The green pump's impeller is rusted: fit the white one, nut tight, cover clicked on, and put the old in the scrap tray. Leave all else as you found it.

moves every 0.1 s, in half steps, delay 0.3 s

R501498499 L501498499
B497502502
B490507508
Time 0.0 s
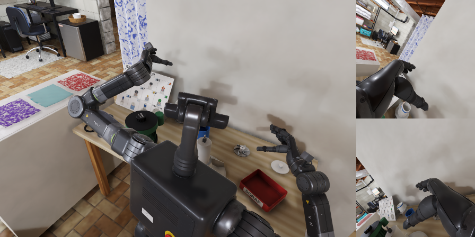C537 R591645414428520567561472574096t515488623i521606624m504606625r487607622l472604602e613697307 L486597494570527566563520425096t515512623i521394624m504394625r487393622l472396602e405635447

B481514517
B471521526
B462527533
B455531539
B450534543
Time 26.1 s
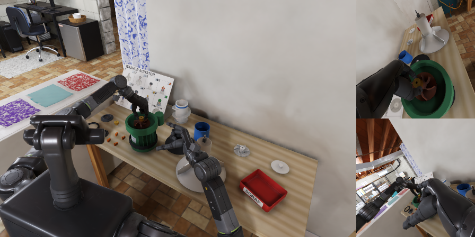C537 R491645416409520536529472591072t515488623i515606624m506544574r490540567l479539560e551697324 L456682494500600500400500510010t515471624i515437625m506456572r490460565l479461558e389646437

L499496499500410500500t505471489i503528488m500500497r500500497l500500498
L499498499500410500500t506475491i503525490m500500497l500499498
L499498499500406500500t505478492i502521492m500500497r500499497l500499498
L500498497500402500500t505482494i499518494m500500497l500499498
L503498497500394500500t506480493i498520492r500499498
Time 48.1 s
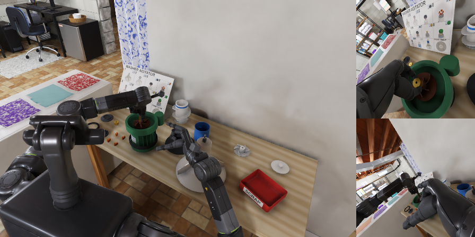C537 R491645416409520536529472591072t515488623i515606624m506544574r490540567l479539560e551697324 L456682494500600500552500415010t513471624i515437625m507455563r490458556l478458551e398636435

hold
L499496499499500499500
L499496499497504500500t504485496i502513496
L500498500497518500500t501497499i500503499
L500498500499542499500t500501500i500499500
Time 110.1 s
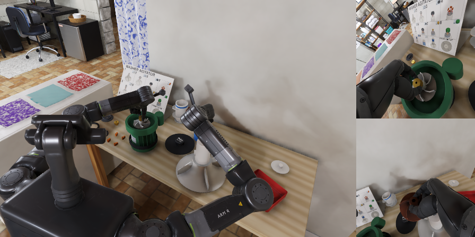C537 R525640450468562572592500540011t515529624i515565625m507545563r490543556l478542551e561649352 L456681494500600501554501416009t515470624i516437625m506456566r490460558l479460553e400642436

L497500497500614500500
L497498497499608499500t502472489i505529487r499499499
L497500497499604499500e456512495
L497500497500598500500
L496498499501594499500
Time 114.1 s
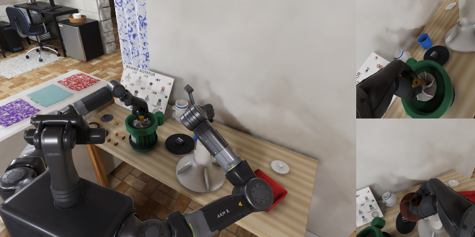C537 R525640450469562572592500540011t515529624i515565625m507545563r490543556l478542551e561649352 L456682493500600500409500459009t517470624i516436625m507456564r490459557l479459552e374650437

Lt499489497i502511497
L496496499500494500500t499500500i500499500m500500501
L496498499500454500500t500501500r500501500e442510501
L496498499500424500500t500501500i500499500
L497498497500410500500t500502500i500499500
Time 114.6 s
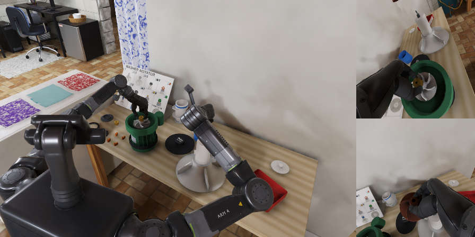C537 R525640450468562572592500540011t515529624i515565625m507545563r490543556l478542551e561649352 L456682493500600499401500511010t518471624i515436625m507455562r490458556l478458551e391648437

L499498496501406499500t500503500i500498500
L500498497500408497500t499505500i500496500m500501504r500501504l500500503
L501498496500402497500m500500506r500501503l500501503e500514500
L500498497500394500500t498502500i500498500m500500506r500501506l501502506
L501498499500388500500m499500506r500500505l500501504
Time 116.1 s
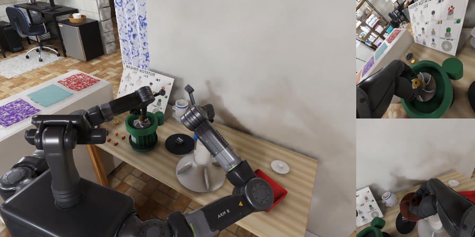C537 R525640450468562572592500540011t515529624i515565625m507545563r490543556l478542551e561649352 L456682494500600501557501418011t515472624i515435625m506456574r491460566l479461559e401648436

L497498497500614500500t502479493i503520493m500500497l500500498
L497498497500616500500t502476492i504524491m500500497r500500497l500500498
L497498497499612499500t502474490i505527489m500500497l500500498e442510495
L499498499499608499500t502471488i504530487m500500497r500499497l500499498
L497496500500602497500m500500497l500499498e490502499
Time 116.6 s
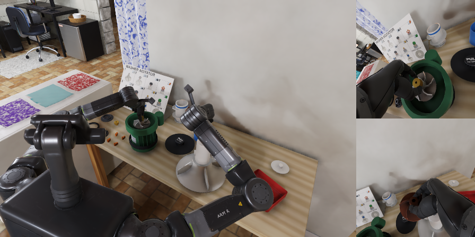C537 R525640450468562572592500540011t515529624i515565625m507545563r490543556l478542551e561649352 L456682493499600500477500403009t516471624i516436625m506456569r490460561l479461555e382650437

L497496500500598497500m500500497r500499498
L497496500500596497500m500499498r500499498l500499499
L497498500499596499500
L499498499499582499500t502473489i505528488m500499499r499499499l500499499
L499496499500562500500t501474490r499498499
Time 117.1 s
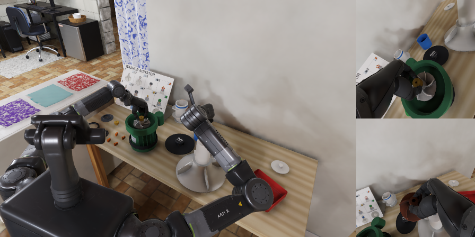C537 R525640450469562572592500540011t515529624i515565625m507545563r490543556l478542551e561649352 L456682493500600500408500461009t516470624i516436625m506456564r490459557l479459552e375652437

L499496499500538500500t501475490i505527489
Li505526489
Lt500476491
hold
Lt500478492i504524491
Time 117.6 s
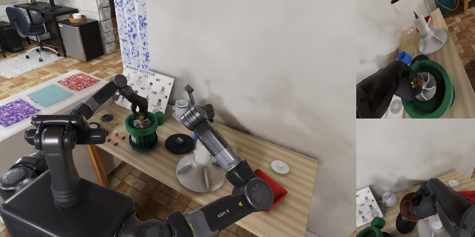C537 R525640450468562572592500540011t515529624i515565625m507545563r490543556l478542551e561649352 L456682493500600500401500516009t517470624i515436625m506455562r490457556l478458551e392648437

L499496499500488500500t500490497i502511497
L499496499500472500500t500501500i500499500
L497498500500448500500
L497498497500422500500t500501500i499498500e422516498
L499498496499408499500t500501500i500498500
L500496494500406497500t500503500i500497500
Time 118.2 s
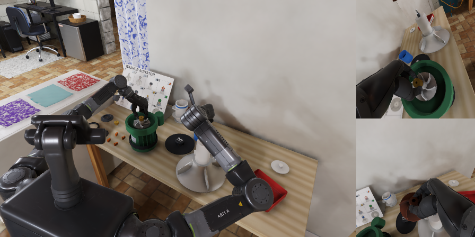C537 R525640450468562572592500540011t515529624i515565625m507545563r490543556l478542551e561649352 L456682494500600500400500507011t516472624i515435625m506455562r490457556l478458551e389649437

L500498494499404499500t500505500i500495500m500501505r500502504l500502504e483518497
L500498497500398500500i500496500m500502507r500501504l500501503e511524500
L501500499500392500500t499502500i500499500m500502507r500502507l501502506
L501496499500388500500m500500506r500500504l501500503
L500496497500384500500t499498500m500499505r500501506l501501505
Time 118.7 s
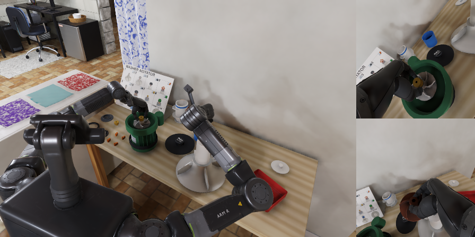C537 R525640450469562572592500540011t515529624i515565625m507545563r490543556l478542551e561649352 L456682493500600500424500435017t516475624i515430625m506455564r490458557l478459552e374652436

L500496497500384500500t500495500i500505500
L500498497501386501500
L500498497500406503500t500496500i500505500e599478489
L499498496499436501500t500501500i500505500
L496496496499478501500t501494499i501506499r500500499l500500499
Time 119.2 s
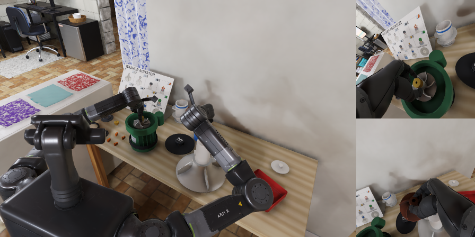C537 R525640450469562572592500540011t515529624i515565625m507545563r490543556l478542551e561649352 L456682494501600500514500401017t515475624i515430625m507456574r490460566l479461559e388653437

L496500496499516501500t501484496i502516495m500500497r500500497l500500498
L497500497499558501500t502477492i504523491l501500497
L497498497499592501500t501480493i503520492m500500497r500500497
L497498497500610500500m500500497r500500497l501499497e402514506
L497498497499614499500t502478492i504522491m500500497r500500497
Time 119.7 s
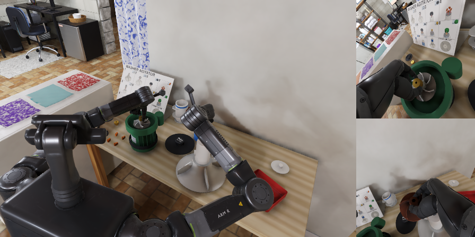C537 R525640450468562572592500540011t515529624i515565625m507545563r490543556l478542551e561649352 L456682494500600501553501415011t516471624i515435625m507456573r490460565l478461559e400650436

L497498497499614499500t502475491i505525490m500500497r500500497l500500498
L496498499499612499500t502473489i505528488m500500497r500499497l500500498e446508494
L499498499500608497500m500500497l500499498
L499496499500600497500t507474489i499528487m500500497r500499497l500499498
L497496500500598497500m500500497l500499498
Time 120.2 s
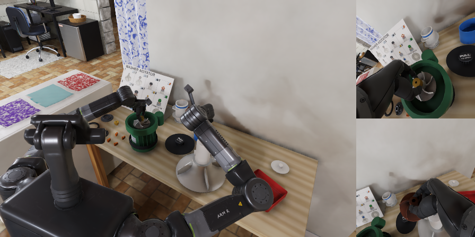C537 R525640450468562572592500540011t515529624i515565625m507545563r490543556l478542551e561649352 L456682493499600500464499407009t515470623i519436625m507456568r490460560l479460555e378654437

L499498501499596499500
L499496499500592500500m500499498r500499499l500499499
L499496499500578500500
L499496499499556499500t502478492i503523491
L497496497500518500500t501491498i501509498m500500501
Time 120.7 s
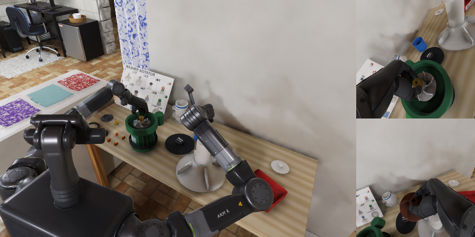C537 R525640450469562572592500540011t515529624i515565625m507545563r490543556l478542551e561649352 L456682493500600500404500472009t516470623i517436625m507456563r490459557l478459551e380654437

L497496497500480500500t499500500i499500500m500501501r500501500l500501500e475506503
L497498497500444500500t500501500i499499500
Rt504522493 L497498497500420500500t501501500i500498500
L499498496500406500500t500502500i500498500
L500498497501404499500t500503500i500497500e460516494
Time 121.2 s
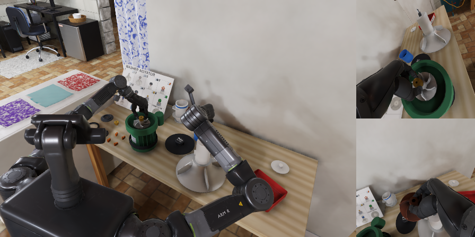C537 R525640450468562572592500540011t515529624i515565625m507545563r490543556l478542551e561649352 L456682494500600500400500505011t516471624i517435625m507455563r490458556l478459551e389651437

L500498497500402497500e489522497
L500498497499398499500t500503500m500500501r500500501l501500501
L500498497500394500500t499502500i499500500m500501505r500502503
L501496499500388500500i499499500m500500506r500501505l501501505
L501496499500384500500t499499501i499501500m499500509r500500508l501502508
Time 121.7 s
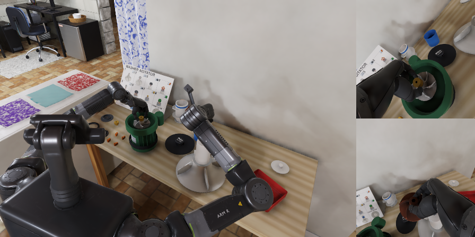C537 R525640450468562572592500540011t516529624i515564625m507545563r490543556l478542551e561649352 L456682493500600500427500432016t516475624i517431625m507456563r490459556l478459551e375656436

L501496499501384501500t499497501i499504500
L500498497500390503500t499496500m500500504e606476494
L499498496499412501500t500495500i500505500
L497496497499442501500t500497499i500502499
L496498496499484501500t501487496i502513496m500500498r500500499l500499498
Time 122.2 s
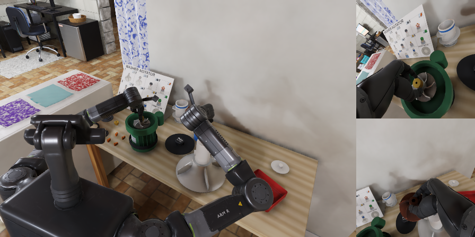C537 R525640450469562572592500540011t516529624i515564625m507545563r490543556l478542551e561649352 L456682494501600501518500402016t515475624i515431625m506457573r490460565l479461559e390654437

Rt502522493 L496498496499524501500t502479493i503521493m500500497r500500497l500500497
L496498499500566500500t502479493i504522492m500500497l501500497
L496498499500598500500t501478492i504523491m500500497r500500497l501500497e408514509
L497498497500614500500t502475491i504525490m500500497r500500497
L497498497500616500500t502472489i503528488m500500497l500500498
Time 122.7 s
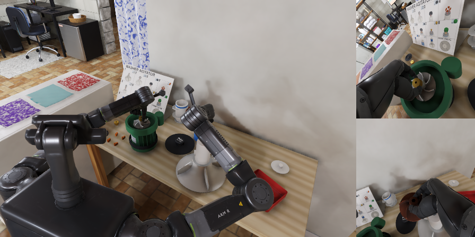C537 R525640450468562572592500540011t516529624i515564625m507545563r490543556l478542551e561649352 L456682493500600500552500414010t516470624i515435625m506456572r490460564l479461558e400652436

L497498497499614499500t503472489m500500497r500500497l500500498
L499498499499612499500t504471488i502529487m500500497l500500498e452504497
L499498499500606497500t506471489m500500497r500499497l500499498
L497496500500604497500
L497496500500600497500t508470488m500499498l500499499
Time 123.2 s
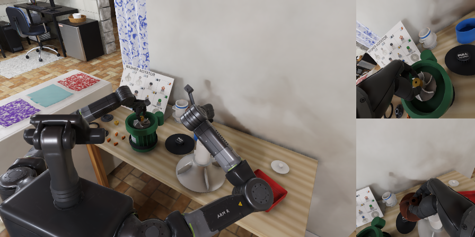C537 R525640450468562572592500540011t515529624i515564625m507545563r490543556l478542551e561649352 L456682493499600500459499409008t513470623i520436625m507456567r491460560l479461554e379656436

L497496500501598499500m500499498r499499499l500499499
L497498500500592500500
L499498499499572499500
L499498499499546499500t502480493i502520493
L497496497500506500500t499495499i500505499
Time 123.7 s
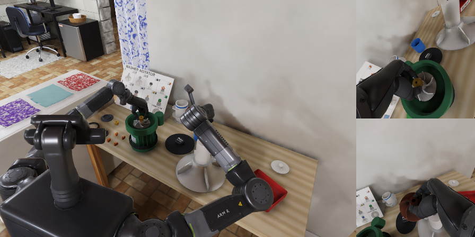C537 R525640450469562572592500540011t515529624i515564625m507545563r490543556l478542551e561649352 L456682493500600500403500477009t516470624i517436625m507455564r490459557l479459552e381655437

Rt502522493i505476490 L497496497500470500500t499501500i500499500e462512501
L497498497501436499500t499501500i500499500
L497498497500414500500t500501500i500499500
L499498496500404500500t500502500i500498500
Rt506522493 L500498497500402497500t500504500i500497500
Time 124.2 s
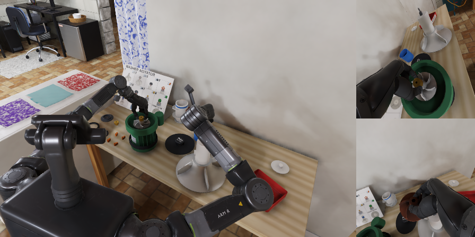C537 R525640450468562572592500540011t515529624i516564626m507545563r490543556l478542551e561649352 L456682494500600500400500502011t516472624i517435625m507455563r490458557l478459551e388652437

Rt508522493 L500498497500398497500
L500498497500398500500t500503500m500500502r500501501l500501501
Rt509522493i498476490 L501496499500394500500t500502500i499500500m500501506r500500503l500501504
L501496499500388500500i499500500r500501503l500501503
L501496499500386500500t499495500i498503500m500501509r500501508l501501507
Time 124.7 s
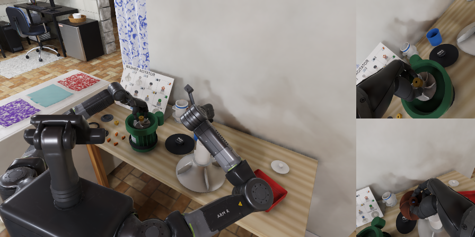C537 R525640450468562572592500540011t512529624i521563625m507545563r490543556l478542551e561649352 L456682493500600500432500427017t516475624i517431625m507455563r490458557l478459551e375655436

Rt503523493i504478492 L500496497500386500500t499495500i499504500
Rt500524493 L500496497500394503500i499505500
L499498496500418503500t500499500i500502500l500500501
L499498496499448501500t501489497i501510497m500500499r500500499l500500499
Rt500522493 L497498497499476501500t503478493i504521492m500500497r500500497l500500497
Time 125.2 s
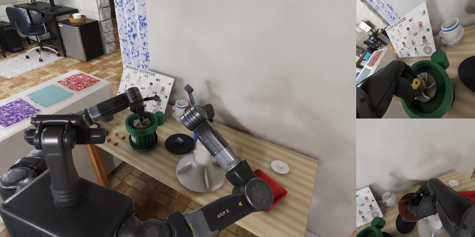C537 R525640450469562572592500540012t519528625i515563625m507545563r490543556l478542551e561649352 L456682494501600500523500403014t515474624i515433625m507457573r490460565l479461559e391653437

Rt500520493i504479492 L497498497t503474490i505526489l501500497
Lm500500497r500500497
Rt500519494i503480493 Lt504472489i501527488m500500497r500500497l501499497
Rt501522493i503477491 L499496499500506500500t508471488i497528487m500500497
Rt501523493 L499496499500520500500t511471489m500500497r500500497l500500498
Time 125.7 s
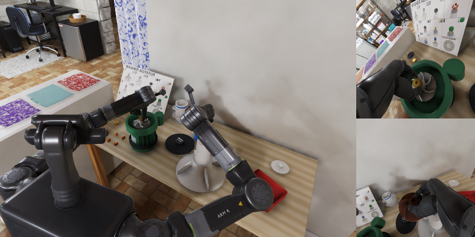C537 R525640450468562572592500540011t518528625i515564625m507545563r490543556l478542551e561649352 L456682493500600500561500421009t514471624i519436625m507457572r490460563l479461557e404651435

L496498499499544499500m500500497r500499497l500500498e450502510
L494498497499578499500
L497498497500604500500t511470488i503528488m500500497r500499498l500499498
L497498497500614500500
L499498499499614499500t504471488i504527488m500499498r500499499e415512497
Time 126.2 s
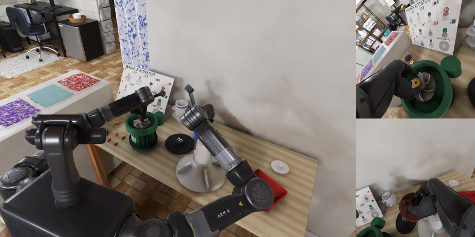C537 R525640450468562572592500540011t517528625i515564625m507545563r490543556l478542551e561649352 L456682494500600500548500413008t512470624i518437625m507457567r490460559l479460554e399651436

L500498497500612497500t500475490i504525490r500499499l500499499
L500498497500608497500t499477492i504523491m500499499
L500498497499604499500t499478492m500499499r499499499e484502498
L500498497499598499500
L500498497500596497500t500477491i503525490r500499499
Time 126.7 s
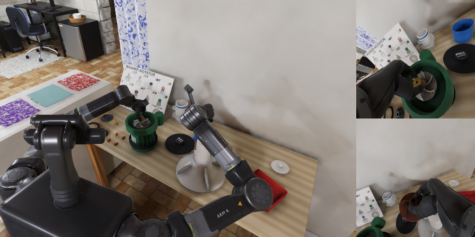C537 R525640450468562572592500540011t516528625i515564625m507545563r490543556l478542551e561649352 L456682493500600500454500411009t520469624i515436625m507456564r490459557l478459552e377654437

L500498497501596499500t501473489i503528487
L499498499501588499500t502472489i506529488
Rt500523492 L499498499500568500500
L499498496500538500500t501484495i502517495
L497498497501500501500t500498500i501501500
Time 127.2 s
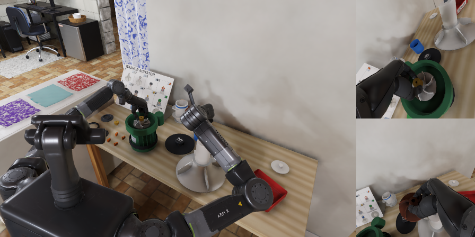C537 R525640450469562572592500540011t516528625i515564625m507545563r490543556l478542551e561649352 L456682493500600499402500480009t518470624i515436625m507455563r490457556l478458551e381654437

L497498497501462501500t500501500i501499500
L497498497500430500500t500501500i501499500e428524498
L497498497501412499500t500501500i500498500
L497498497501406499500t500502500i500498500
L500500497500404500500t500504500i499497500e479526496
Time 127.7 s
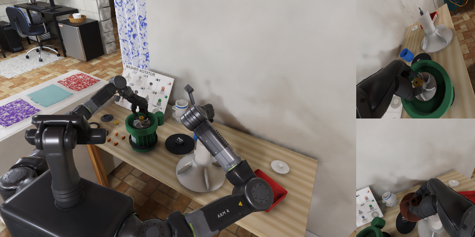C537 R525640450468562572592500540011t514528625i515564625m507545563r490543556l478542551e561649352 L456682494500600500400500500012t518472624i516434625m507455563r490457556l478458551e387652437

L501498499499400499500i499497499e509530497
L501496499499394499500i500498499m500500501r500500501
L501494499500390500500t499502500i500499500m500501505r500501502l500501501
Rt504523492 L500498497501388501500t498501500m500502507r500502506l501502505e565482506
L500498497501386501500t498495500i500504501m499501510r500502509l501502508
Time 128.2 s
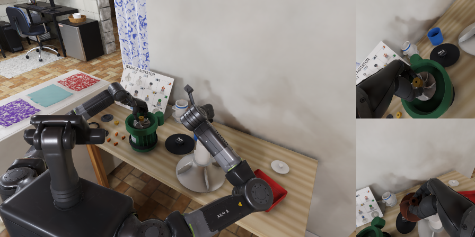C537 R525640450469562572592500540011t514528625i515564625m507545563r490543556l478542551e561649352 L456682493500600499434500425018t517475624i515430625m507455563r490457556l478458551e376658436

L499496499501384501500t499495500
L500496497499398501500i500505500e603474491
L499496496499426501500t500499500i500502500
L497496497500464503500t501492498i501509498m500500499r500500499
L497500497500504503500t502480494i503519493m500500497r500500497l500500498
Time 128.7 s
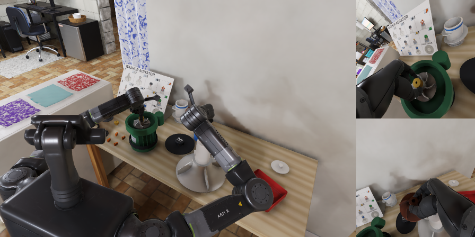C537 R525640450469562572592500540011t515528624i515564625m507545563r490543556l478542551e561649352 L456682494501600501528500404014t515474624i515431626m506457573r490460565l479461558e393655437

L496498499500546500500t502478493i503522492
L496498499499584499500t501478493i503522492m500500497r500500497l501500497
L494498497500606500500t501475491i503524491m500500497r500500497e404516508
L494498497500616500500t501472489i504526489m500500497l501499498
L494498497500616500500t502470488i506529488m500500497r500500497l500500498
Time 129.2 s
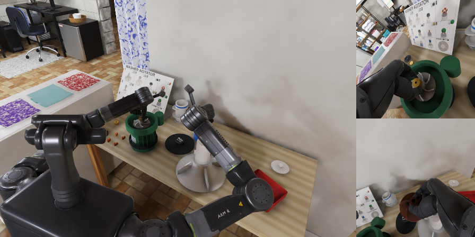C537 R525640450468562572592500540011t515528624i515564625m507545563r490543556l478542551e561649352 L457682494500600501546501411010t516471624i516436625m506457572r490460563l479461558e399653436

L496498499499612499500i503529487m500500497l500500498
L497498500499610499500m500500497r500499497l500500498e463498497
L493498501500606500500m500500497l500499498
L494498503501602499500
L494498503500600497500m500499498r499499499l500499499
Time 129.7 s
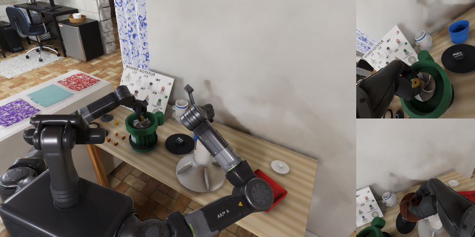C537 R525640450468562572592500540011t515528624i515564625m507545563r490543556l478542551e561649352 L457682493500600500451500413008t515470624i516436625m506456567r491460559l479460554e378657436

L494498503500596497500t502471488i504527488l500499499
L496498501500582497500
L497496503501562499500t500475490i504525490r500499499
L499496501500526500500t498488497i502512497
L497498500500490500500t499500500i500499500r500501500
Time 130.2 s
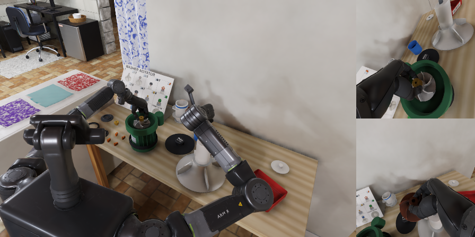C537 R525640450469562572592500540011t515528624i515564625m507545563r490543556l478542551e561649352 L456682493500600499401500485009t518470624i516437625m506456563r490458557l478459552e383655437

L497498500500452500500t499501500r500501501
L497498500501422499500t499501500i499499500e421528500
L497498500501408499500t500502500i500499500
L499498496501402499500t500503500i500497500
L500496494499400499500t499505500i500495500m500501505r500501502l500500503e479508496
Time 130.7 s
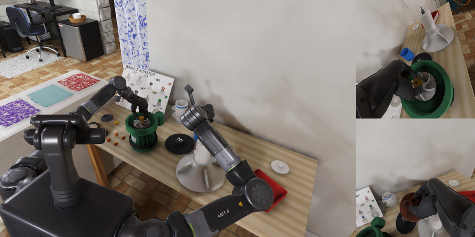C537 R525640450468562572592500540011t515528624i515564625m507545563r490543556l478542551e561649352 L456682493499600499400499496012t518472624i516434625m506455563r490459557l478459551e387653437

L501496496499398499500t498504500m500502507r500501506l500501504
L501498499500396500500t498502500i500499500m500501507l501503504
L501498499500392500500t498501500i499500500m500500506l501502503
L500498497500388500500t498498500i499501500m500499505r500500504l500501504
L500496497500384500500t499495500i499505500
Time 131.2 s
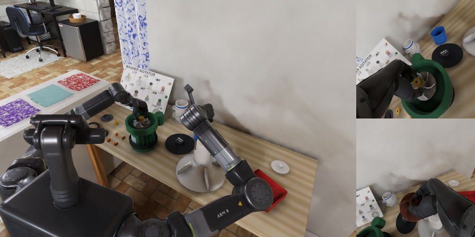C537 R525639450468562572592500540011t515528624i515564625m507545563r490543556l478542551e561649352 L456682493500600499439500421019t517476624i516429625m506457567r490460560l478459554e376656436

L499496499501384501500l500500502e608476495
L500496497500406503500t500496500i500506500
L499496496500436503500t500501500i500503500
L497498497499476501500t501494498i501507498m500500499r500500499
L496498499499514501500t502483495i503517494m500500497r500500498l501499498
